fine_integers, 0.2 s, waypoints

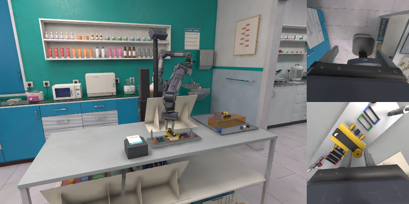R -133 -700 78, -1 0 -100, -80 60 0, 34. L 419 151 385, 0 0 -100, 0 -100 0, 110. Base. Camera -527 -1747 537, 25 94 -23, 97 -26 -1
-13288,-69971,7755,14023,-28004,6,3379,41871,15104,38484,-31401,-3,26,11000,0,0,0

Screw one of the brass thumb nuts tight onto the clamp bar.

-13298,-69949,7772,20490,-23695,27,3379,41873,15113,38483,-31412,-2,14,11000,16,1,-1
